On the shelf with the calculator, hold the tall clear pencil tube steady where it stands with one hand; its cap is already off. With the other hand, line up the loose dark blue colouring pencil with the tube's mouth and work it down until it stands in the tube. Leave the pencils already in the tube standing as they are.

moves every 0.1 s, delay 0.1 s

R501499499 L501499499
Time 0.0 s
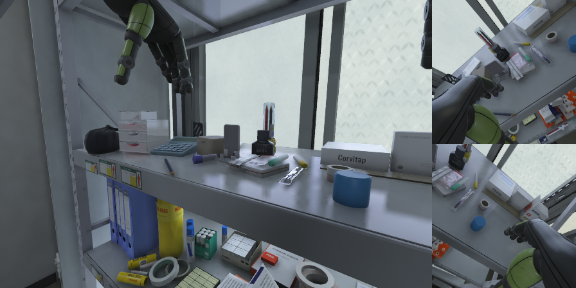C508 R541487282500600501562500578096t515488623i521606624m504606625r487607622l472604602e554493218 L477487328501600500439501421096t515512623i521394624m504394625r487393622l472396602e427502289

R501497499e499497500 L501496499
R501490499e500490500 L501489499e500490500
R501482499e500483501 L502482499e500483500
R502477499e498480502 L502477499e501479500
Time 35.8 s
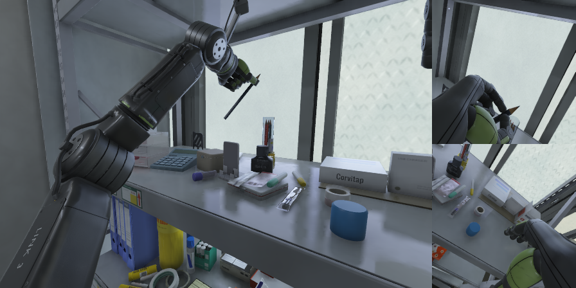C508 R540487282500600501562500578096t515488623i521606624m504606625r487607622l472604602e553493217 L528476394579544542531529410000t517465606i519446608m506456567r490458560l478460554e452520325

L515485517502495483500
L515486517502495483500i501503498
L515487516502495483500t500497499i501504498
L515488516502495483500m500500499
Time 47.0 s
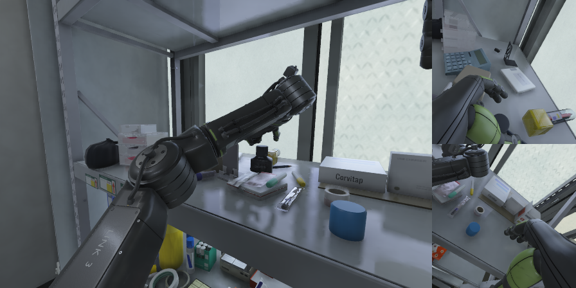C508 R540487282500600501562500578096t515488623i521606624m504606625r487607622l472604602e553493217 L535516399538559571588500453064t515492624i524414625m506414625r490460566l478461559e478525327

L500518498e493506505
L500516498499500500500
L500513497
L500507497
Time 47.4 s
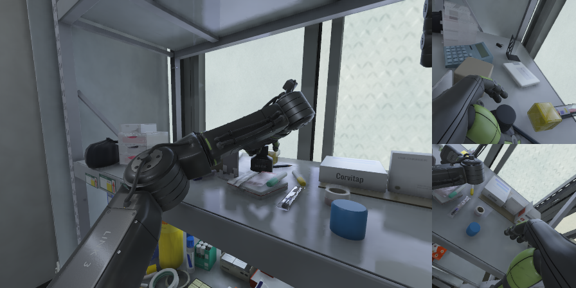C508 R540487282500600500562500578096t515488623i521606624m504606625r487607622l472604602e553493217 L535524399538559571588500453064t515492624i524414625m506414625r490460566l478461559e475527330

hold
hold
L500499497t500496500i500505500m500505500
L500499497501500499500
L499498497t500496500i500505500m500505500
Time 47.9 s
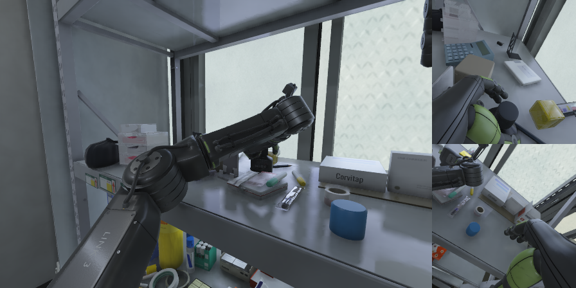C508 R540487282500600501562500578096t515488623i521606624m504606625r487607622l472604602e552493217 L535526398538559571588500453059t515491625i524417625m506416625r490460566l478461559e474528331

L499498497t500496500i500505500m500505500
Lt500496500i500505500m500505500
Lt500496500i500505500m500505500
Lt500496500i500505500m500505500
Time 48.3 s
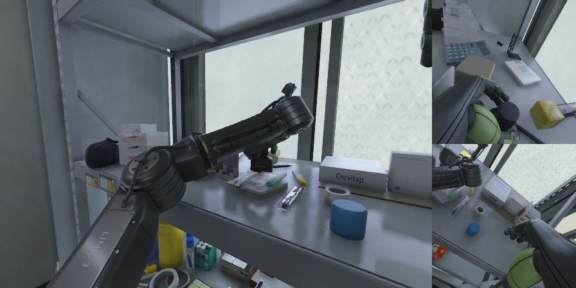C508 R540487282500600501562500578096t515488623i521606624m504606625r487607622l472604602e553493217 L535525398538559571588500453048t515486625i524423625m506423625r490460566l478461559e473529331

Lt500496500i500505500m500505500
Lt500496500i500505500m500505500
Lt500496500i500505500m500505500
Lt500495500i500505500m500505500
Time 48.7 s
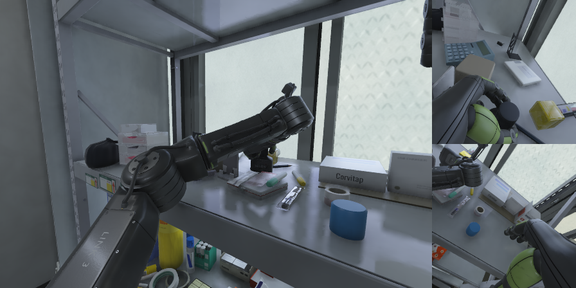C508 R540487282500600501562500578096t515488623i521606624m504606625r487607622l472604602e553493217 L535525398538559571588500453037t515481625i524429625m506429625r490460566l478461559e473528331

Lt500495500i500505500m500501500
Lt499500500i500505500m500499500
Lt500495499i500502499m500504499
Lt501489498i499504499m500507498r500500497l501500498
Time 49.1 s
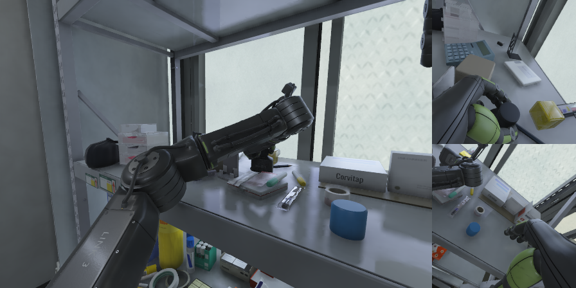C508 R540487282500600501562500578096t515488623i521606624m504606625r487607622l472604602e553493217 L535525398538559571588500453033t515480625i524433626m506430626r490460566l478461559e473528331

Lt501484496i499506498m500508497
L500497497l501500497
L500490497t501484497i499508498m500508498r500500497
L500482498l501500498
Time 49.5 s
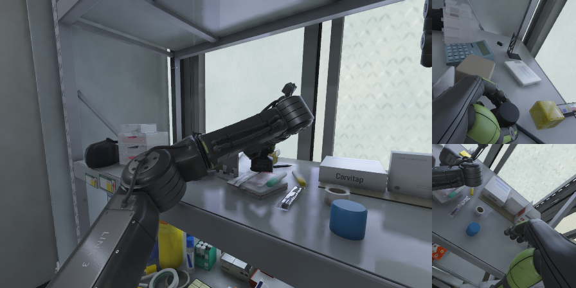C508 R540487282500600501562500578096t515488623i521606624m504606625r487607622l472604602e553493217 L535525398538559571588500453031t515478624i524433625m506432625r490460563l479461557e473528331

L500478498r500500497l500500498
L499476497
L497473498r500499497l500499498
L495469499
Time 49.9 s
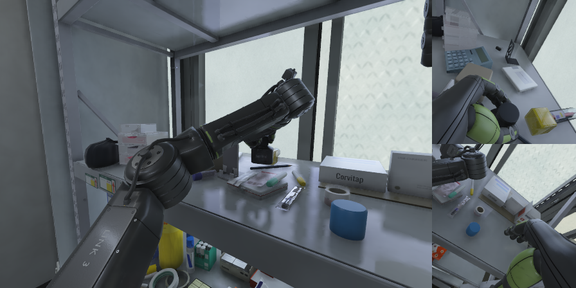C508 R540487282500600501562500578096t515488623i521606624m504606625r487607622l472604602e552493217 L535516398538559571588500453031t515478625i524433625m506432626r490460560l479460554e476525328

L491461501t502484496r500499497l500499498
L486456501
L476458499
L466465498501501500500r500499499l500499499e486485492
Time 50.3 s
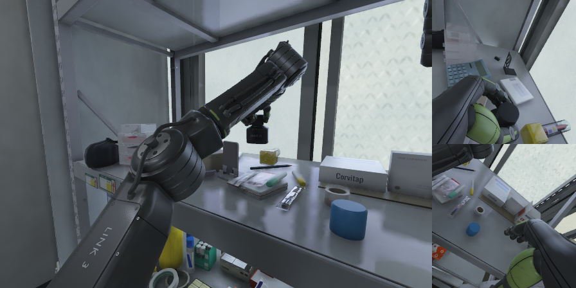C508 R540487282500600501562500578096t515488623i521606624m504606625r487607622l472604602e552493217 L529499399538559571588499453030t515478624i524433625m506432626r490459557l478459552e482519321

L456479497e461491504
L449491495501501500500e446499512
L447499495r500498499e444506512
L448501494500502500500e448509509
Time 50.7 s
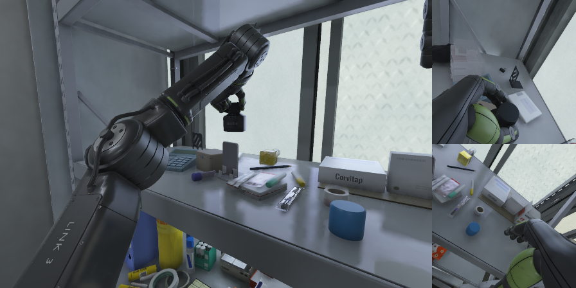C508 R540487282500600501562500578096t515488623i521606624m504606625r487607622l472604602e553493217 L509492398539558571587500451030t515478624i524433625m506432626r490458556l478458551e467516322

L450500493e452510505
L451499492500502500500e455511502
L451500492e457513500
L450503492500501500500
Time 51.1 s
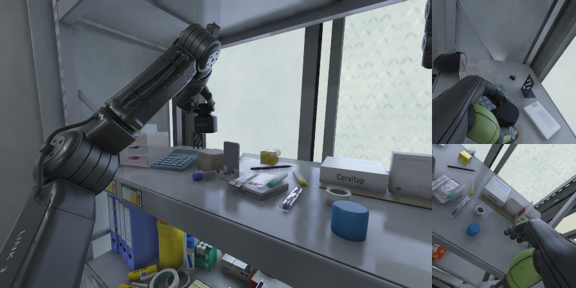C508 R541487282500600500562500578096t515488623i521606624m504606625r487607622l472604602e554493217 L487494396542558570586500449030t515478624i524433625m506432626r490457556l478458551e445520324

L452508494500501500500
L455514495500501500500
L461520496500501500500
L467525497
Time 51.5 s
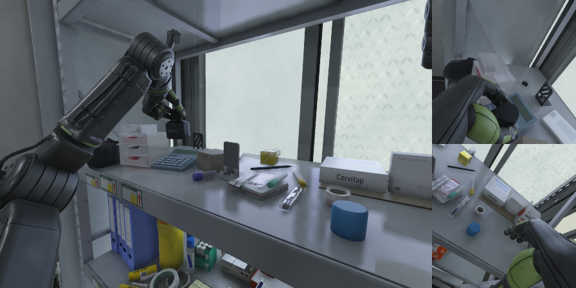C508 R541487282500600501562500578096t515488623i521606624m504606625r487607622l472604602e554493217 L467499394543558569585500448030t515478624i524433625m506432626r490457556l478458551e428529324

L472528497
L475531497
L477532498
L479530498
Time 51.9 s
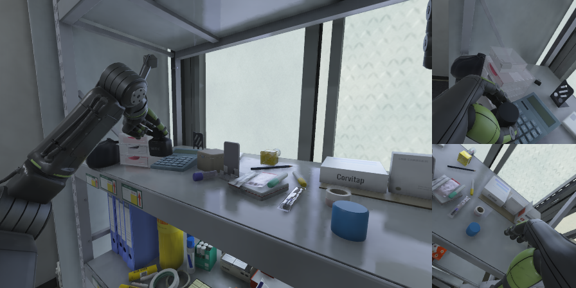C508 R541487282500600501562500578096t515488623i521606624m504606625r487607622l472604602e554493217 L454513394543558569585500447030t515478624i524433625m506432626r490457556l478458551e415543324

L484524498
L489516498
L495506498
Lt503485497m499509497
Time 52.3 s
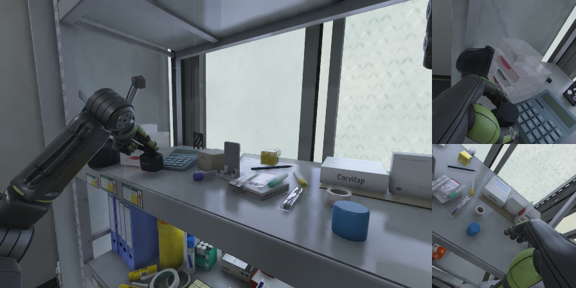C508 R541487282500600500562500578096t515488623i521606624m504606625r487607622l472604602e554493217 L448523394543558569585500447030t515478624i524433625m506432626r490457556l478458551e408553321

hold
hold
hold
hold
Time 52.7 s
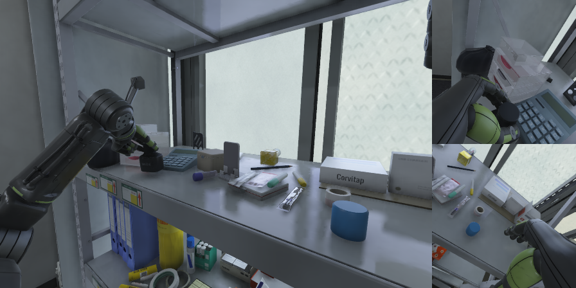C508 R541487282500600501562500578096t515488623i521606624m504606625r487607622l472604602e554493217 L448523394543558569585500447030t517478624i524433625m506433626r490457556l478458551e407554321

L500499498t500484496m500507497
L500501498
L500503498
L500503499
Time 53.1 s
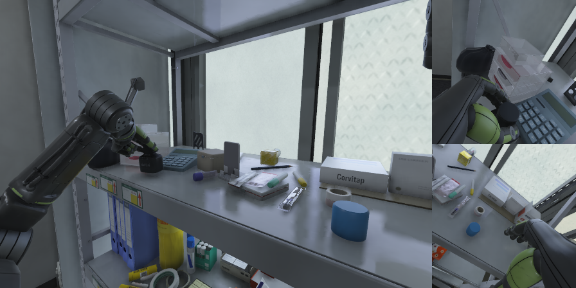C508 R541487282500600501562500578096t515488623i521606624m504606625r487607622l472604602e554493217 L448524394543558569585500447030t516478624i524433625m506432625r490457556l478458551e407554321

L500503499
L500503498500501501500
L500503498
L500503498500500500500
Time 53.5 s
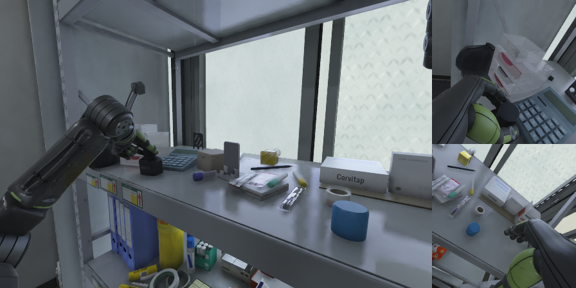C508 R541487282500600501562500578096t515488623i521606624m504606625r487607622l472604602e554493217 L448526394543559568584500446030t516478624i524433625m506432625r490457556l478458551e406556321

L500498498500500500500
hold
Lt500485497i499507498
hold
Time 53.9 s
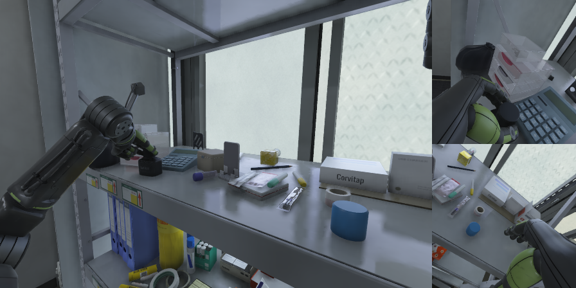C508 R541487282500600501562500578096t515488623i521606624m504606625r487607622l472604602e554493217 L447527394543559568584500446030t516478624i524433625m506432625r490457556l478458551e406556321

L501498498
hold
Lt500486497i500506499m500506498
Lt500494499i500502499m500503499
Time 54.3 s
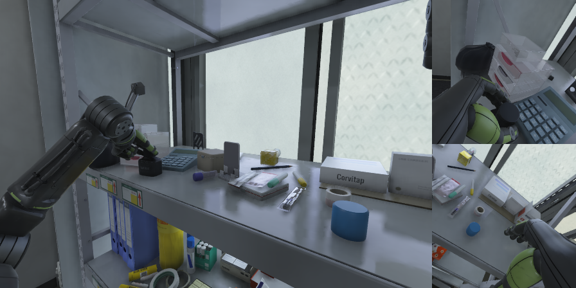C508 R541487282500600501562500578096t515488623i521606624m504606625r487607622l472604602e554493217 L448526394543559568584500446030t515478624i523433625m506432625r490457556l478458551e406556321

L501497498t500501500i500499500m500499500
Lt500503500i499497500m500497500
L500496498t501504500i500495500m500496500
Lt501513500i500485500m500485500r500502504l501502502
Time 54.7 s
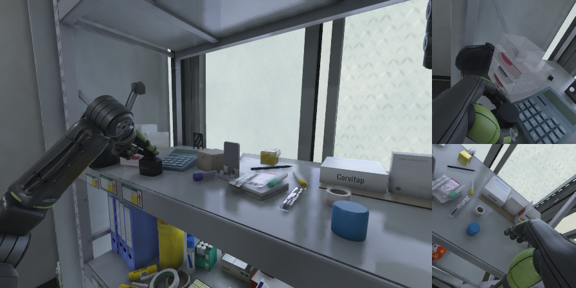C508 R541487282500600501562500578096t515488623i521606624m504606625r487607622l472604602e554493217 L448526394543559568584500446035t515481624i523431625m506430625r490457556l478458551e406556321

L500497498t500519500i500478500m500478500l500501502
L500491498t499514500m500483500r500502507l501502505
L499482497
L502477497r500500504
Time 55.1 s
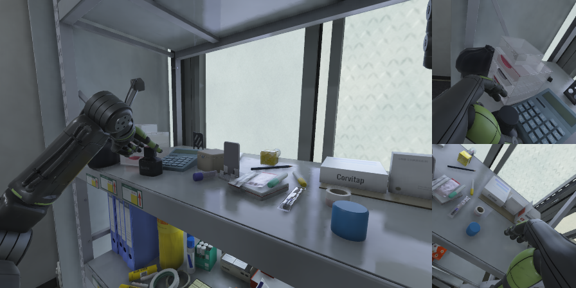C508 R541487282500600501562500578096t515488623i521606624m504606625r487607622l472604602e554493217 L447523394543559568584500446074t515498625i523409625m506409625r490459562l478460555e407554321

L506475497501500499500r500500502l500500502
L516476498502502498500r500500502
L527477500503503498500l500500502
L537478502504504497500
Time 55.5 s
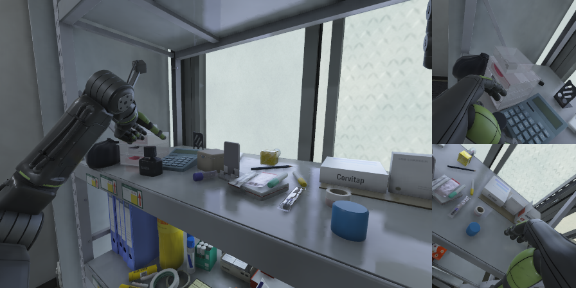C508 R541487282500600501562500578096t515488623i521606624m504606625r487607622l472604602e554493217 L452513394546557569583500445076t515499625i523408625m506408625r490459565l478461558e411548323

L543478503505505496500
L546479503505505497500e521480505
L547480504504505497500
L547483504503504497500
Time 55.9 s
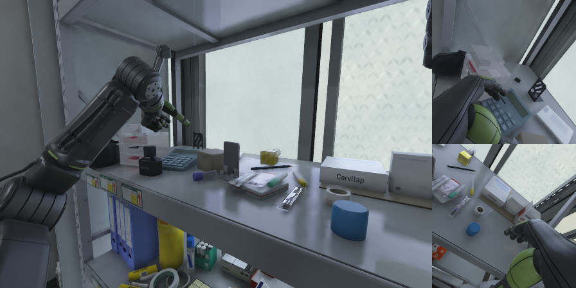C508 R541487282500600501562500578096t515488623i521606624m504606625r487607622l472604602e554493217 L471503396553550569579500439076t515499625i523408625m506408625r490459565l478461559e420539326

L548488505503504498500
L549493506502503499500l500500501
L550497507501502499500
L550501508500501500500e534487504
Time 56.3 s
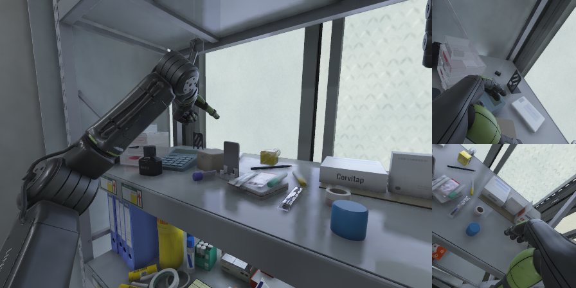C508 R541487282500600501562500578096t515488623i521606624m504606625r487607622l472604602e554493217 L493499399558547567576499435076t515499625i523408625m506408625r490459565l478461559e433532329

L549504509e535488503
L548505508499500501500
L549507508498500502500
L549508509
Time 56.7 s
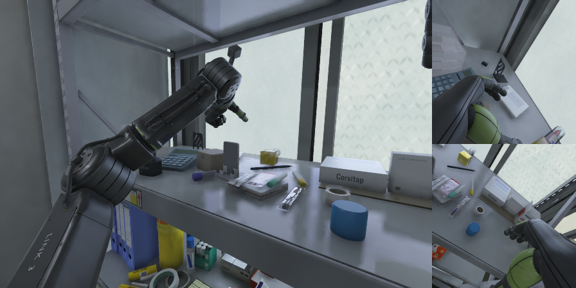C508 R541487282500600501562500578096t515488623i521606624m504606625r487607622l472604602e553493217 L514502404557549566576499435076t515499625i523408625m506408625r490459565l478461560e450527331

L548509510499500501500
L543512513499500501500
L535515515499500501500
L526518517
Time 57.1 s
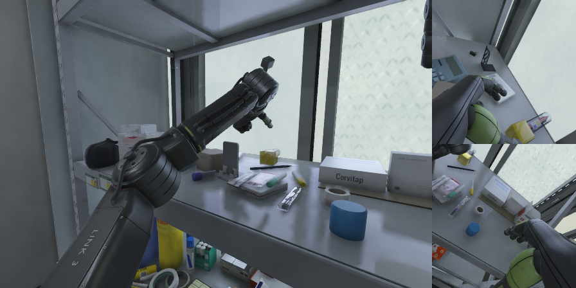C508 R540487282500600501562500578096t515488623i521606624m504606625r487607622l472604602e553493217 L534507410556551565576499435076t515499625i523408625m506408625r490459565l478461560e470526330

L520520519
L513518517
L508513512
L504506505
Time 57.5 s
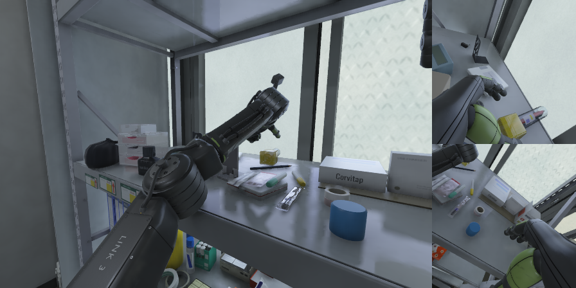C508 R540487282500600501562500578096t515488623i521606624m504606625r487607622l472604602e553493217 L542516419556552564576499435076t515499625i523408625m506408625r490459565l478461560e482530329

L502501499
hold
hold
Le500497498
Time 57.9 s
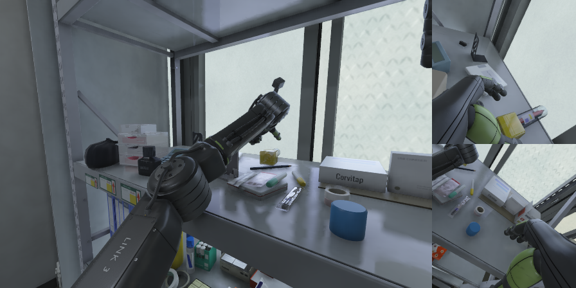C508 R540487282500600501562500578096t515488623i521606624m504606625r487607622l472604602e553493217 L543517420556551565576499435076t515499625i523408625m506408625r490459565l478461560e484531329

hold
Le500492496
Lm501500500e499490494
Le500490493
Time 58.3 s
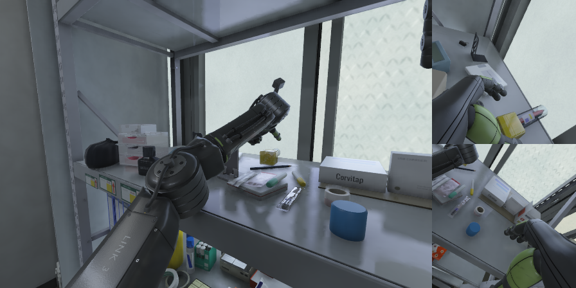C508 R540487282500600500562500578096t515488623i521606624m504606625r487607622l472604602e553493217 L543517420556551565576499435076t515499625i523408625m506408625r490459565l478461560e484530328

Le501491494
Le502492494
L501499498e503492493
L500500498e504493493
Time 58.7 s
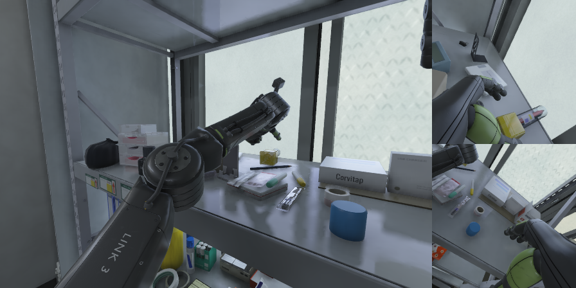C508 R540487282500600501562500578096t515488623i521606624m504606625r487607622l472604602e553493217 L543517420556551565576499435076t515499625i523408625m507408625r490459565l478461560e483525326

Le504493493
Le504493493
Le505493493
Le506494493
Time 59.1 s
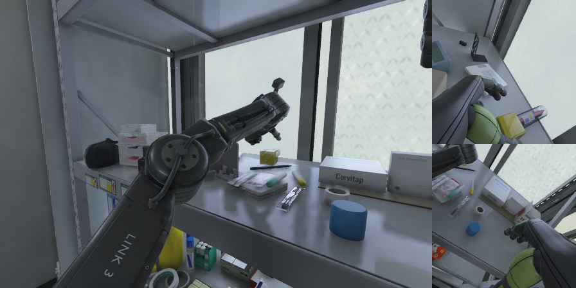C508 R540487282500600500562500578096t515488623i521606624m504606625r487607622l472604602e553493217 L543517420557551565576499435076t515499625i523408625m507408625r490459565l478461560e484521322

hold
hold
hold
L500500499
L502506501
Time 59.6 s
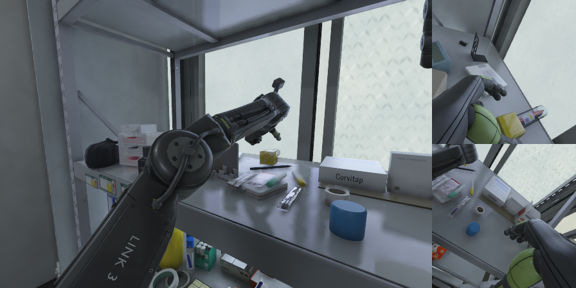C508 R540487282500600501562500578096t515488623i521606624m504606625r487607622l472604602e553493217 L543517420556551565576499435076t515499625i523408625m507408625r490459565l478461560e485520320

L504513504
L505518506500500501500
L505519507e503514510
L506518507e503516511
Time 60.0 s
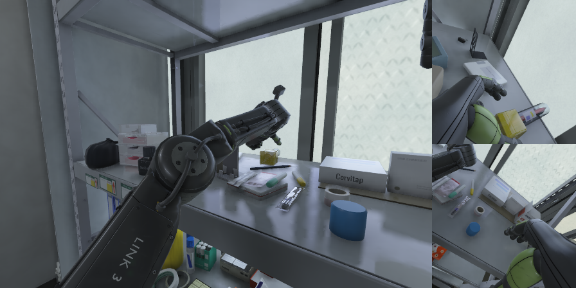C508 R540487282500600501562500578096t515488623i521606624m504606625r487607622l472604602e553493217 L544522422556552565576500434076t515499625i523408625m507408625r490459565l478461560e486522322

L505518507e503517509
L504516505e503514508
L503514503e502512507
L502512502e501510505
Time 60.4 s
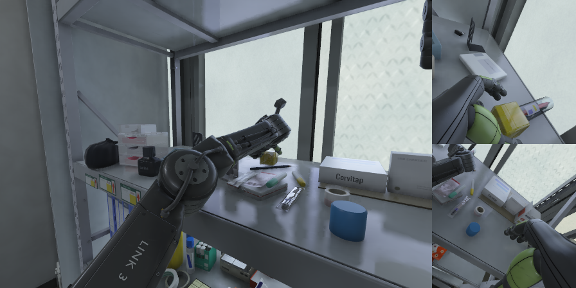C508 R540487282500600500562500578096t515488623i521606624m504606625r487607622l472604602e553493217 L547531426556552565576500435076t515499625i523408625m507408625r490459565l478461560e487528326

L501510501e501508504
L501505499
hold
hold
